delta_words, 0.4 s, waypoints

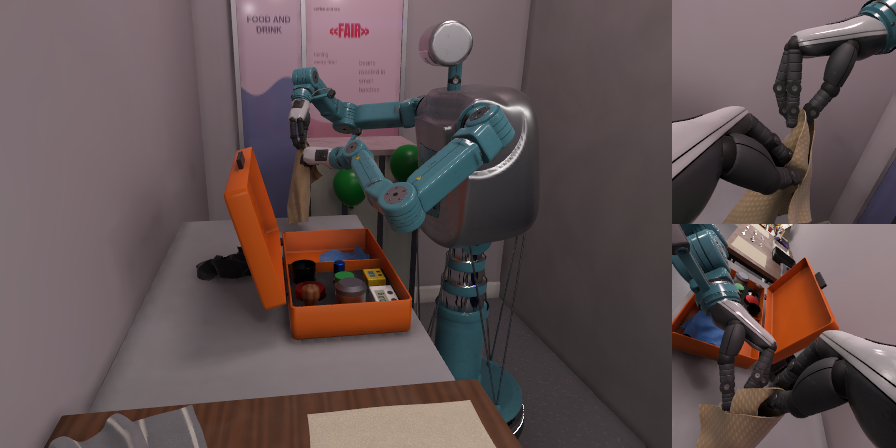R -106 248 1528, 4 100 -3, -31 -2 -95, 0, tips 15 38 125, 21 49 125, 4 48 126. L -77 302 1528, -20 43 88, 97 19 13, 0, tips 15 -38 125, 22 -48 125, 5 -47 125. Base. Camera 1340, 0 31 95, 100 0 0

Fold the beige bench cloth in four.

R left 1 up 8 away 8 tipnear 4 cw 12 tipright 5t501514495i499492497m500497498 L right 1 up 15 near 15 tipnear 6 ccw 1 tipright 1t501485495i499508496m500504498 B500501500
